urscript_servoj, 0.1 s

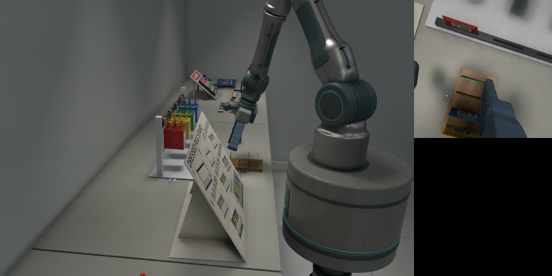R joints 42 30 132 -116 -15 -113, 398 -251 99, 30 4 -95, 16 -99 1, 83. Torso joints 220. Base. Camera 127 1090 611, 25 -90 -34, -96 -27 1
servoj([0.7293, 0.5162, 2.3051, -2.0189, -0.2600, -1.9774])
rq_move(19)
set_torso([0.220])
set_base([0.000, 0.000, 0.0000])

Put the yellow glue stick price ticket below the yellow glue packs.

servoj([0.8533, 0.4777, 2.3532, -2.0677, -0.2857, -2.0506])
set_base([0.000, 0.000, 0.0001])
